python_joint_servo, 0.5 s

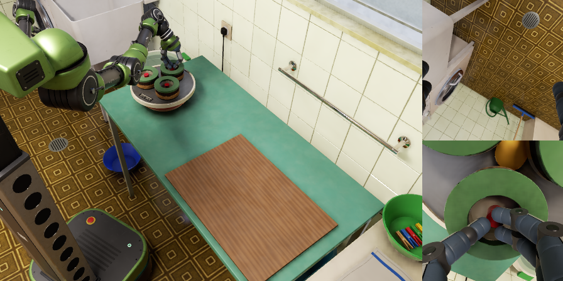R joints -21 56 44 -40 -100 -92, 733 -45 972, 1 0 -100, -28 96 0, 2, tips 0 -11 145, 12 8 145, -12 9 145. L joints 41 36 76 -30 -114 -46, 530 686 954, 34 34 -88, -94 6 -34, 126, tips 0 75 145, 12 -74 147, -12 -74 147. Torso joints 614. Base. Camera -372 -949 1981, 58 36 -73, 53 -85 0
right.servo_j([-0.364, 0.969, 0.770, -0.706, -1.740, -1.614])
right.gripper.move(0.002)
right.move_thumb(0.000, -0.011, 0.145)
right.move_index(0.012, 0.008, 0.145)
right.move_middle(-0.012, 0.009, 0.145)
left.servo_j([0.714, 0.635, 1.335, -0.523, -1.985, -0.801])
left.gripper.move(0.126)
left.move_thumb(0.000, 0.075, 0.145)
left.move_index(0.012, -0.074, 0.147)
left.move_middle(-0.012, -0.074, 0.147)
torso.move(0.614)
base.move(0.000, 0.000, 0.000)

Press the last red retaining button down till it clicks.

right.servo_j([-0.357, 1.021, 0.600, -0.697, -1.660, -1.543])
right.gripper.move(0.000)
right.move_thumb(0.000, -0.006, 0.143)
right.move_index(0.012, 0.007, 0.146)
right.move_middle(-0.012, 0.008, 0.145)
left.servo_j([0.707, 0.645, 1.315, -0.526, -1.981, -0.792])
torso.move(0.613)
